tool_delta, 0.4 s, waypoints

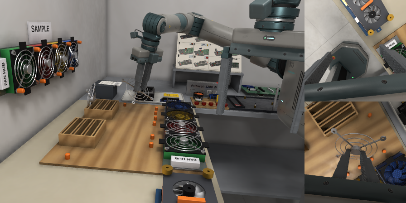R -35 246 962, -16 98 15, 70 1 71, 26. L 216 160 446, 0 100 0, -83 0 55, 128. Base. Camera 385, 2 30 95, 100 -6 0

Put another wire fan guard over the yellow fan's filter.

R431543499498457543474 L500500500500500501500 B500500500
